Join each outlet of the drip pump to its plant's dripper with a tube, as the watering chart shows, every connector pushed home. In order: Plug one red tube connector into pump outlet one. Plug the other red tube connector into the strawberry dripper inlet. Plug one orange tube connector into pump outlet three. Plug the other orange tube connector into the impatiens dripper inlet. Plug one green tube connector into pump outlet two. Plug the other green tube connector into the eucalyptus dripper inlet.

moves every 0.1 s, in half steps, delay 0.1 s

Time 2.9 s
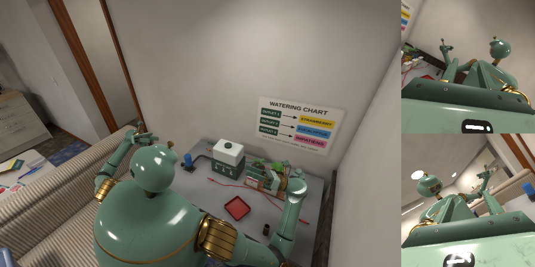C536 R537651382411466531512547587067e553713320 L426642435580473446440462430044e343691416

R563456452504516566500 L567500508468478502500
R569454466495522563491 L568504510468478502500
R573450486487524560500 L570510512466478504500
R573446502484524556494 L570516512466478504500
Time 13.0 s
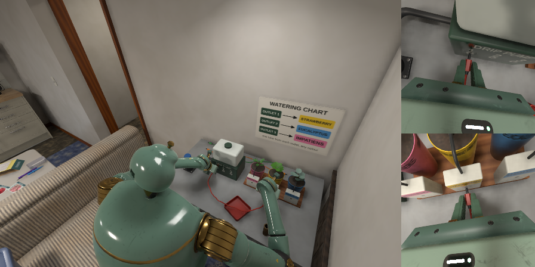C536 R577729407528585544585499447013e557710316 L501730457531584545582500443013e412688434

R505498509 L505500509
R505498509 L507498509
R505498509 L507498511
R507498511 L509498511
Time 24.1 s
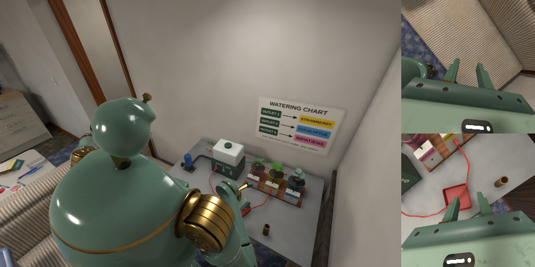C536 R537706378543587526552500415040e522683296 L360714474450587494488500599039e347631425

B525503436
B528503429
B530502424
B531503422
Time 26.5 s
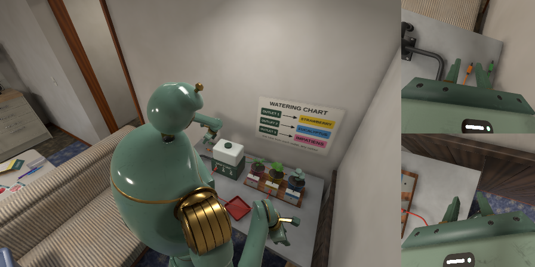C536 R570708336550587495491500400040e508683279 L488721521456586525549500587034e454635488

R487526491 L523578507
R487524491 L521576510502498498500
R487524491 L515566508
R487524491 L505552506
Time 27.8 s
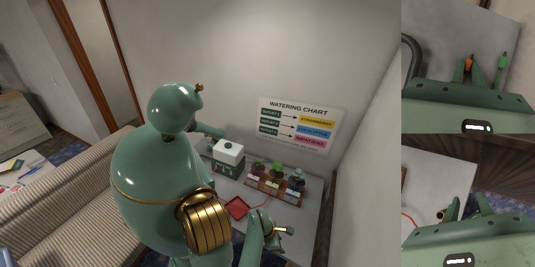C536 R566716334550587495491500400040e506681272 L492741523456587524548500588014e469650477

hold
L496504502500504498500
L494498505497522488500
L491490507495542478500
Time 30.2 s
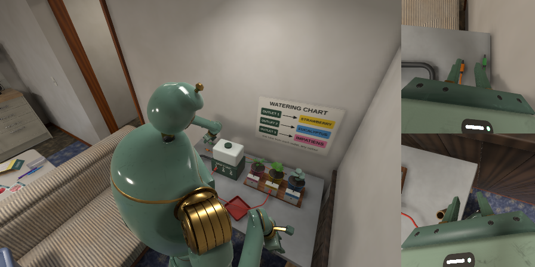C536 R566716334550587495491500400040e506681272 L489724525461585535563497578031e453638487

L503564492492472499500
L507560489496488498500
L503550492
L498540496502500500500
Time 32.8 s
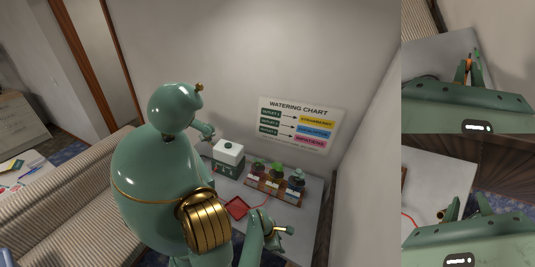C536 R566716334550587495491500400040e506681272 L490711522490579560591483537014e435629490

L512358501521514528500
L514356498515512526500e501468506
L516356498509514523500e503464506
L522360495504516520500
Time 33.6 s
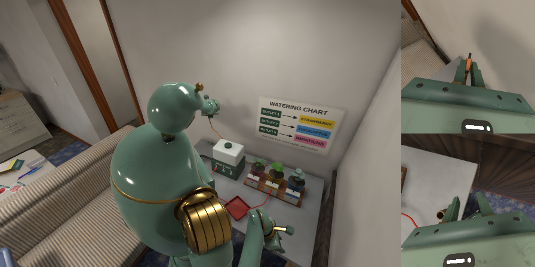C536 R566716334550587495491500400040e506680272 L498656520489566574599507509014e434616492

L592424461502542496500
L609436453505544491500
L629444447511544487500
L640450442512542481500
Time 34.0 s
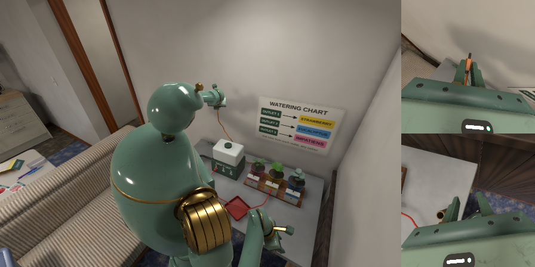C536 R566716334550587495491500400040e506680272 L517639512511566574598506480014e444615492

L648454437513540476500e593512487
L651456432515534472500e596512481
L649456431515528470500e601514472
L645456431514524468500e597510467
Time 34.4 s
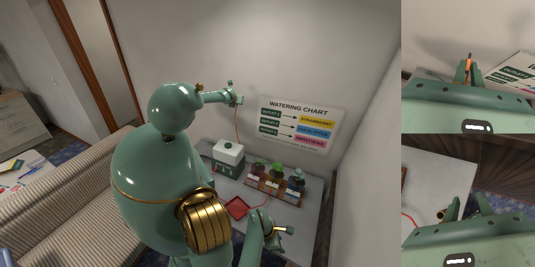C536 R566716334550587495491500400040e506680272 L548629500541555573589495454014e464618490

L637452430514524468500
L623446431514524468500
L603436436512524468500
L586428442512526468500
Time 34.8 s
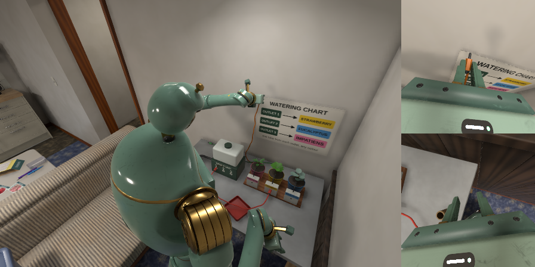C536 R566716334550587495491500400040e506681272 L577620486562537569578483439014e483619482

L565418452513528472500
L550410460513530476500
L539400467514530478500
L529396472512530481500
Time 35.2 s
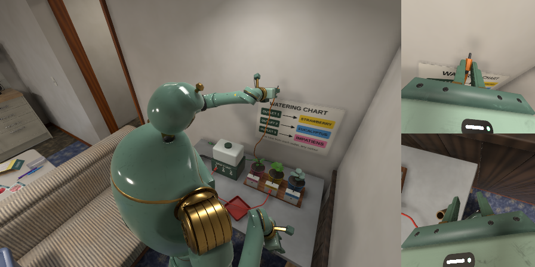C536 R566716334550587495491500400040e506681272 L592603475580517558560476424014e490615479

L523388475510526483500
L519378476510524483500
L517374472508524483500e503442494
L514374466508524483500
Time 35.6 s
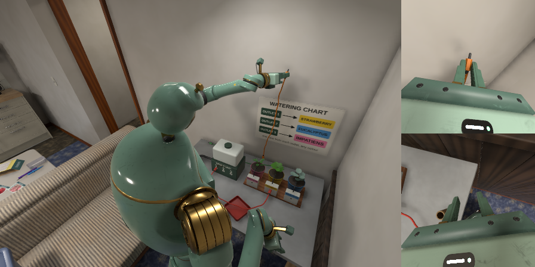C536 R566716334550587495491500400040e506680272 L598576469591501540539476411014e490603478

L511378452506524483500
L509388437504526481500
L508402414504528481500
L508420396504530479500
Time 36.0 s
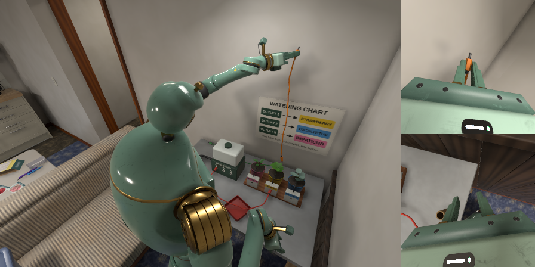C536 R566716334550587495491500400040e506680272 L601552458596488523520476405014e494593473

L510442378502532480500
L511464366502532482500
L512488356502532486500
L513508350505534487500
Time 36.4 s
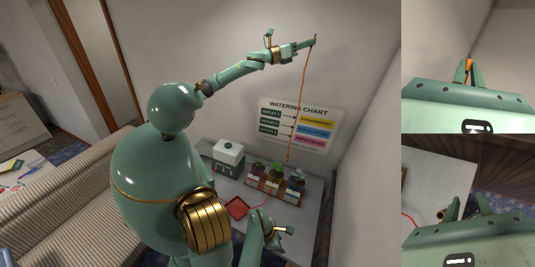C536 R566716334550587495491500400040e506680272 L604541431597474501495477403014e502592465

L511528348507532491500
L509548348507530493500
L505566354507524495500
L500580361510520497500
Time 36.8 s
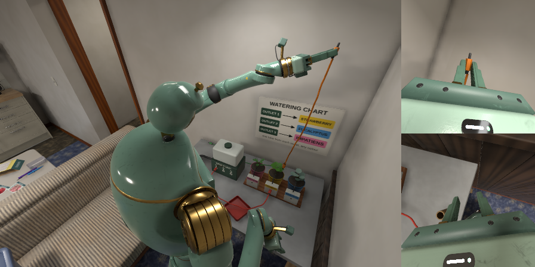C536 R566716334550587495491500400040e506680272 L606548399593469478472482406014e511599455

L494592376510514499500
L488604393510510503500
L480610416511502505500
L474614435509494507500
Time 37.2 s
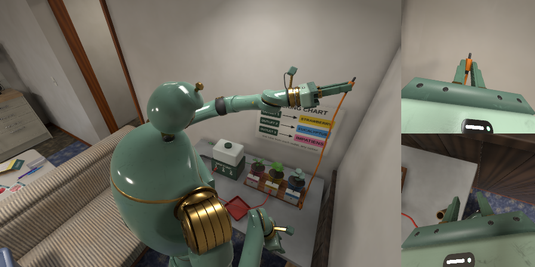C536 R566716334550587495491500400040e506680272 L605569374590472468464489407014e517612445

L469614459507486509500e505580469
L466612482508480513500e497580476
L463610508506474517500
L459606529506472521500
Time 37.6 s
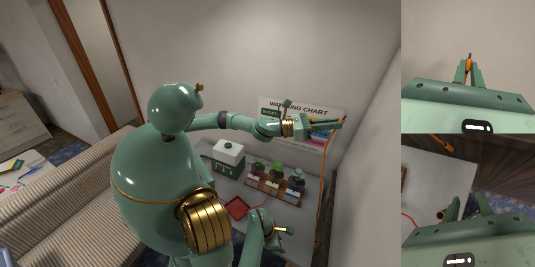C536 R566716334550587495491500400040e506681272 L599593367596481477475492403014e516629440

L457606549507468527500
L455606564508464533500
L452604576509462539500
R500500502 L451600582511464541500
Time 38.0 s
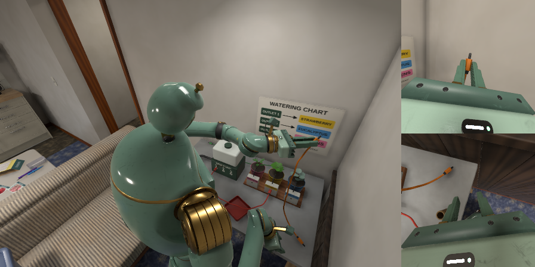C536 R566716334550587495491500400040e506681272 L590613376600499496496494400014e512641440

R503502512 L449594582511464541500
R509504523 L447590585511462541500
R515506545500502500500 L447584583509464539500
R523510564500504500500 L449580580504466538500
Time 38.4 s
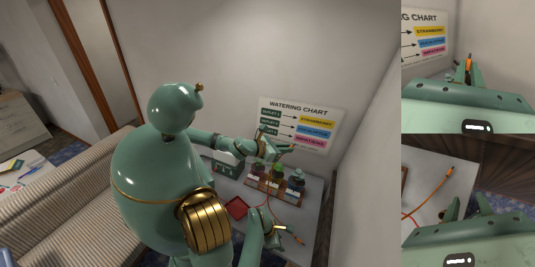C536 R567717336550587495491500400040e507681275 L579633393594527522522503402014e504656437

R529514581500504500500 L449578580502470534500
R535514591500504500500 L448574576499476530500
R533516595502504500500 L453564568495486525500
R533514593502506498500 L459554561492494519500
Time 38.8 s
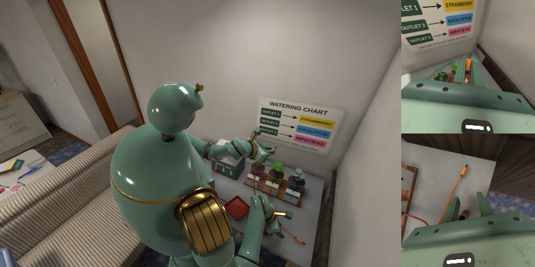C536 R573720352549587493488499401040e513685292 L568650408579547540539512409014e494669433

R530514585 L466542550489502511500
R527512575500504500500 L472530537485510506500
R520508554 L482516522482516504500
R512504535 L491506509482520502500
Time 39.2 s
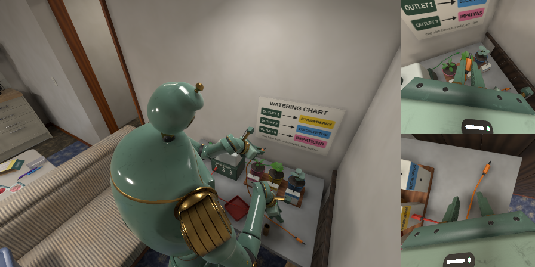C536 R579723370549587491484499401040e519683310 L560659419574557535537508407014e483673441

R506502515 L496500500486514500500
R500500504502500500500
hold
R500500498
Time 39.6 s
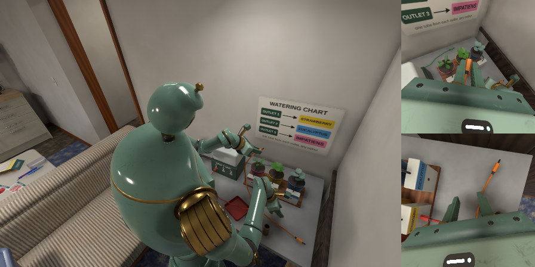C536 R581724375549587492484500401040e521682315 L559660420577560522528499404014e479672448

R502500496
R506504485500504500500
R514510468500508500500
R527518440500512500500
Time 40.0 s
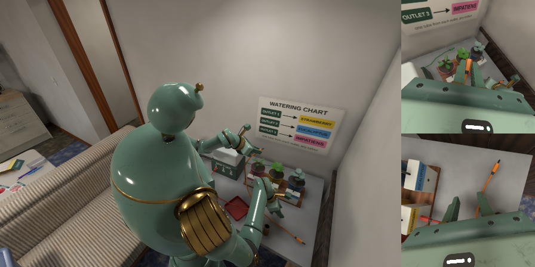C536 R582724373549587491482500402040e522682313 L559660420577560522528499404014e479672448

R537524421500516500500
R541528415500522500500
R541528419500526500493
R533526438500536500500
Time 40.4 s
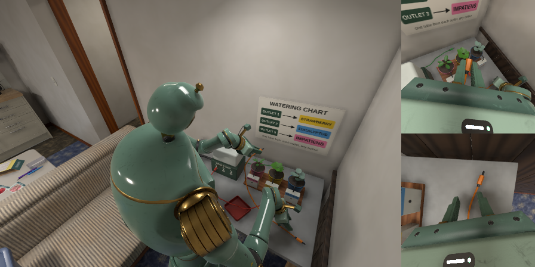C536 R589729359548587486471500404040e523682306 L559660420577560522528499404014e479672448

R526524461500544498496
R518524480500544498500
R511524493500538500500
R508526497500526500500
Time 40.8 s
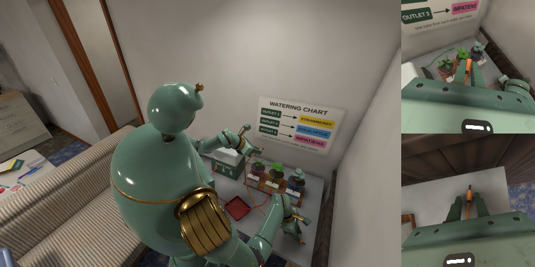C536 R595735349542587473445500417029e525681309 L559660420577560522528500404014e479672448

R506526497500512500500
R504520496
R500514498
R500508498
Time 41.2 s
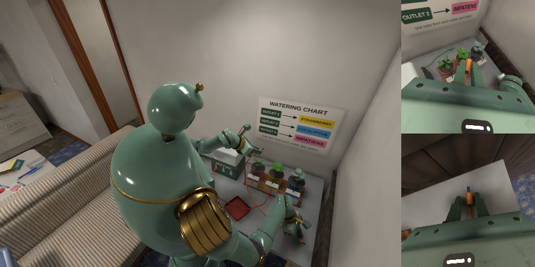C536 R596740348538587468435500424029e527680314 L559660420577560522528499404014e479672448

hold
hold
hold
R500500500500500500470
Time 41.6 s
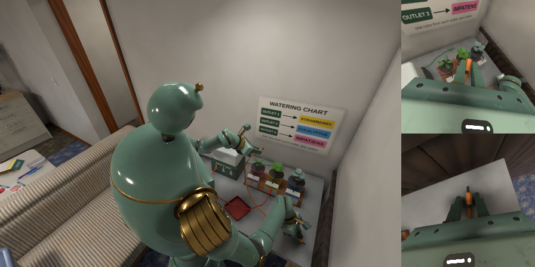C536 R596741348538587468435500424029e527680313 L559660420577560522528499404014e479672448

hold
hold
hold
R500492502 L496504500500498500500
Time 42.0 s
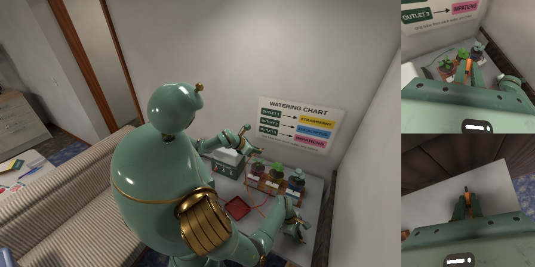C536 R596741348538587468435500424013e527680314 L559660420577560522528499404014e479672448

R501480510500496500500 L492514503498496502500
R503458522502488500500 L485526508496492502500
R502432534504480500500 L475538511492488503500
R499412544504474500500 L467550514491484505500
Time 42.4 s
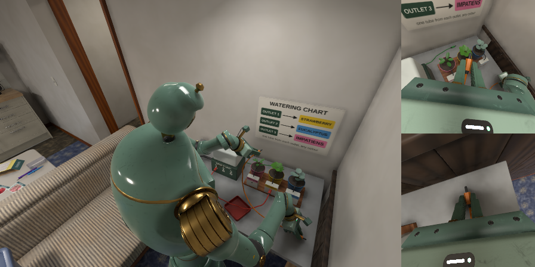C536 R597735351540587471440501420013e527680314 L557664421575562524532498405014e476673448

R496398553504468500500 L462562516489482507500
R487402560504462502500 L458572519487478508500
R472416570504454502500 L454578519485476508500
R455432582506446501500 L448578522485474508500
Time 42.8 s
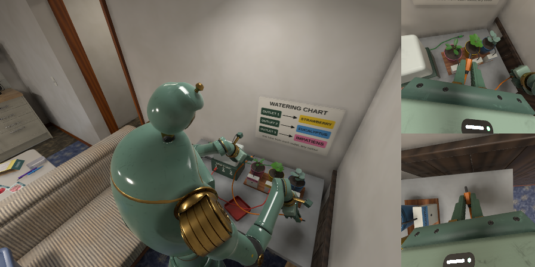C536 R595715363545588485462504408013e526680315 L549678425568567528545491411014e466677448

R438450592508440501500 L444574521485474508500
R425464599508436501500 L438572523483474510500
R419476598510434503500 L434566524483472510500
R416488596510434503500 L434562524483472510500
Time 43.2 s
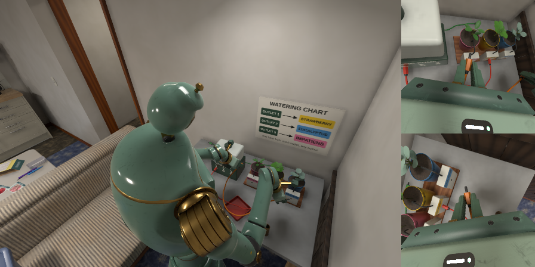C536 R581705383546588510505509401013e524681316 L537693430558575532562484423014e451680449

R412498595510432503500 L436562521485472510500
R412508595510432503500 L442564519485474508500
R412516595510432503500 L450568518487478508500
R421528584510438503500 L466570516491484505500
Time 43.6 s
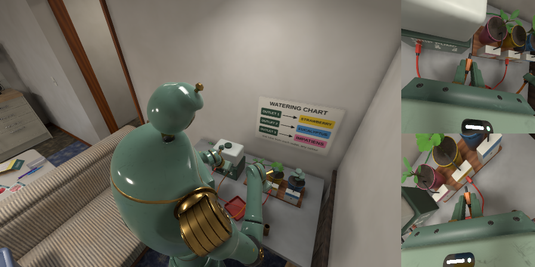C536 R563705402534587536551515415013e526680316 L524707434547582533577480439014e438680448

R433546568508446503500 L483574512494490503500
R455566547506460501500 L495568511496494502500
R480584533506474501500e498500504 L501558510496496502500
R497584523504484502500e497500506 L503546510
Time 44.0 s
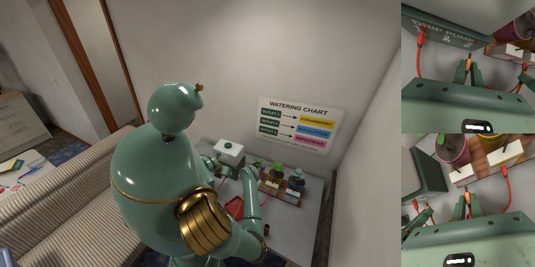C536 R551716416518586549577519439013e529678318 L521722437543584533581480445014e433678450

R506570517502490500500e501498512 L505534509
R510548513502492500500e503496512 L505522509498500500500
R509526509e503496510 L505512507498498500500
R505510506 L502504504
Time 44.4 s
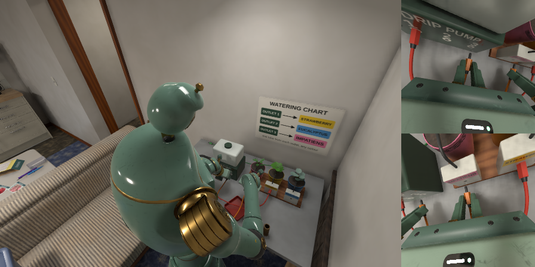C536 R552729419513585551581521445013e529678320 L522729439542585532582480446014e434678452

L502500500
hold
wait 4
R502500498
hold
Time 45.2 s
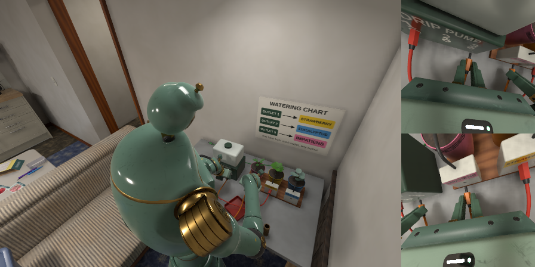C536 R552730420513585551581521445013e529678321 L522729439542585532582479447014e434678452

R500500500
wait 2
L500500500
R500500502500498500500 L500504502
R500502504 L503506506502502500500
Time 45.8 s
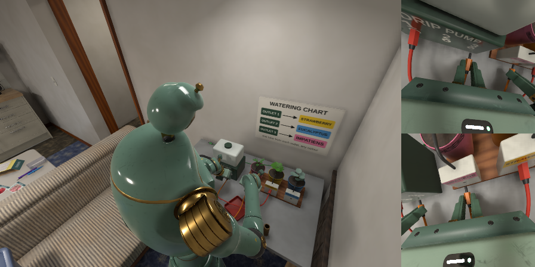C536 R553730420513585551581521445013e529677321 L522729439542585532582479447014e434678452

R500504504498498500500 L503508508
R500502504 L505504507
R503500506 L505500507
R505500507 L507498509
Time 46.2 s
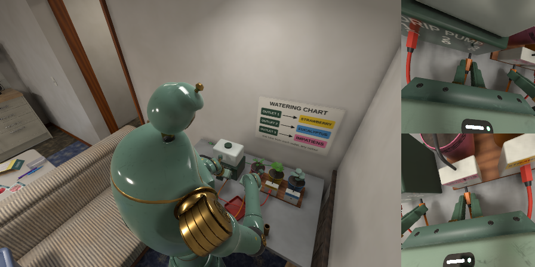C536 R553731421513585551582520446013e530677322 L523730441542584533582480446014e435677452

R507500509 L507500509
R507500509 L505500509
R505498509 L505500509
R507498511 L505498509
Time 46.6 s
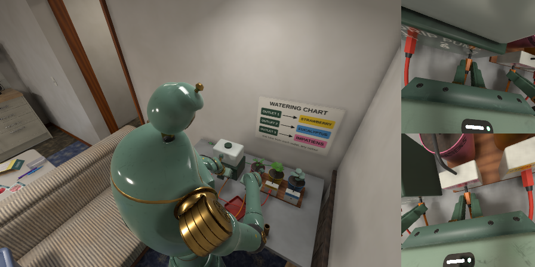C536 R554731422512585551582520446013e530676325 L524730443543584532582480446014e436677454

R508500513 L508498513
R508500515 L510498515
R510500515 L510500515
R510500517 L510500517
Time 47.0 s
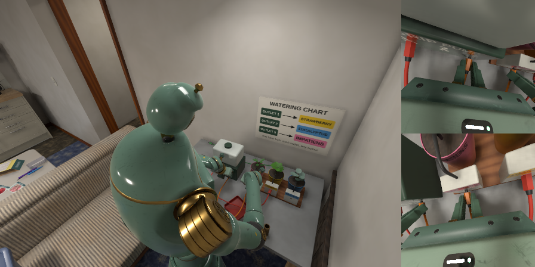C536 R555731424512586550582520446013e531675326 L525730444542585532582480446014e436676454

R512500521 L512500519
R502502504500500500500 L502502504500500500500
R500502502502500500500
L500500500
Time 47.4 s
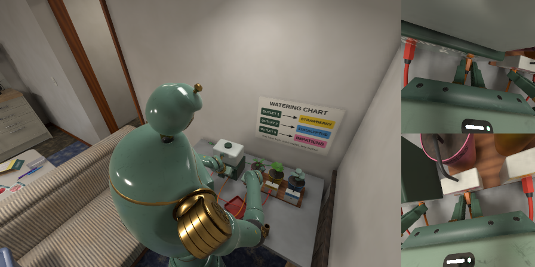C536 R555731425512586550582520446013e531674328 L525730445542585532582480446014e437676455

hold
hold
hold
L500500502502500498500
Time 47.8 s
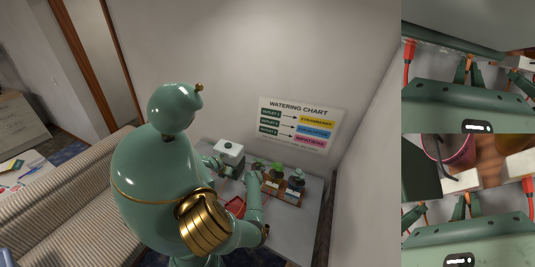C536 R555731425512586550582520446013e531675327 L525730445542585532582480446014e437676455

R503502506502500500500 L503500506
R505502509 L505498509
R508500513 L508498513502498500500
R510500517 L510500517
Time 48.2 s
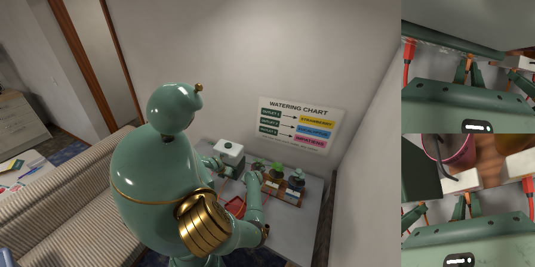C536 R555731425512585551582521446013e531674327 L525730445543585532581479446014e437676455

R512500521 L512500521
R513502523 L512500521
R502502504502500500500 L502500504502500500500
hold
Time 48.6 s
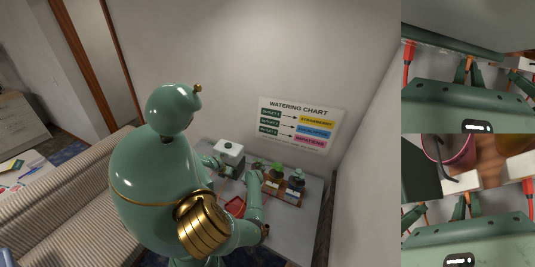C536 R556731425511586550582520446013e532673329 L526730445542585532582480446014e437676455

hold
hold
hold
hold
